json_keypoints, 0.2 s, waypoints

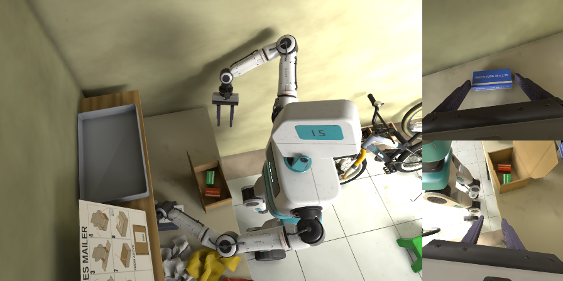R 282 -370 925, 2 50 -87, 98 -18 -8, 52. L 760 69 812, 69 -5 -72, -7 -100 0, 128. Base. Camera 439 420 2235, -5 -47 -88, -100 7 2
{"right": {"points": [279.9, -429.9, 1029.3, 247.3, -363.5, 928.2, 317.4, -376.6, 922.3]}, "left": {"points": [677.8, 74.6, 898.9, 755.4, -5.2, 812.4, 765.6, 142.5, 811.9]}, "base": [0.0, 0.0, 0.000]}

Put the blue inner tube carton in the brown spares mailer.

{"right": {"points": [279.8, -429.9, 1029.3, 247.2, -363.5, 928.3, 317.2, -376.6, 922.4]}, "left": {"points": [678.5, 74.5, 895.4, 756.3, -5.3, 809.1, 766.5, 142.4, 808.5]}}
